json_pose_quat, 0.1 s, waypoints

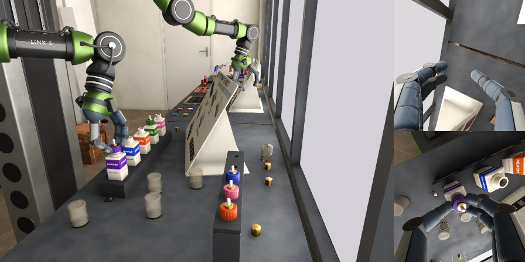R 213 -119 130, 7 20 -98, 29 93 22, 20, tips 0 -19 144, 12 19 146, -12 18 146. L 554 558 180, 34 -1 -94, -93 -17 -34, 40, tips 0 29 146, 12 -28 147, -12 -28 147. Base. Camera 550 -711 377, -18 93 -32, 98 18 -2
{"right": {"position": [0.213, -0.119, 0.130], "rotation": [0.020, 0.150, 0.983, 0.106], "gripper": 0.020, "thumb": [0.000, -0.019, 0.144], "index": [0.012, 0.019, 0.146], "middle": [-0.012, 0.018, 0.146]}, "left": {"position": [0.554, 0.558, 0.180], "rotation": [0.110, -0.752, 0.636, -0.136], "gripper": 0.040, "thumb": [0.000, 0.029, 0.146], "index": [0.012, -0.028, 0.147], "middle": [-0.012, -0.028, 0.147]}, "base": [0.000, 0.000, 0.000]}

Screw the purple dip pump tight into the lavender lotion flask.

{"right": {"position": [0.214, -0.119, 0.130], "rotation": [0.037, 0.360, 0.927, 0.096], "gripper": 0.005, "thumb": [0.000, -0.007, 0.140], "index": [0.012, 0.008, 0.142], "middle": [-0.012, 0.009, 0.143]}, "left": {"position": [0.553, 0.559, 0.180], "thumb": [0.000, 0.029, 0.145], "index": [0.012, -0.029, 0.147]}, "base": [-0.001, -0.001, 0.000]}
